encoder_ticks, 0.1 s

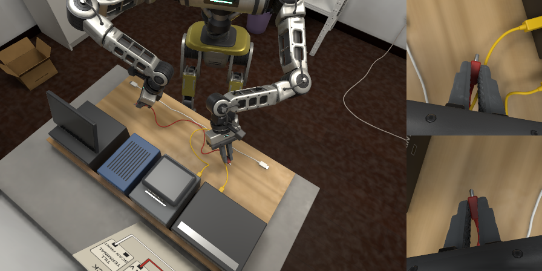R joints 98 39 -122 117 -104 93 -13, 370 -257 74, 2 -51 -86, -100 -4 0, 11. L joints 62 16 -71 84 32 -99 93, 545 98 73, 41 29 -86, 57 -82 0, 11. Torso joints 407. Base. Camera 932 30 889, -49 -3 -87, -14 99 5
3168,2495,659,3376,868,3104,1895,11,2753,2227,1238,3008,2408,916,3102,11,407,0,0,2048

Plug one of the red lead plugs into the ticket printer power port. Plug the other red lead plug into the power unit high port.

3177,2463,657,3372,809,3071,1767,0,2754,2221,1218,3044,2417,974,3000,0,407,0,0,2048
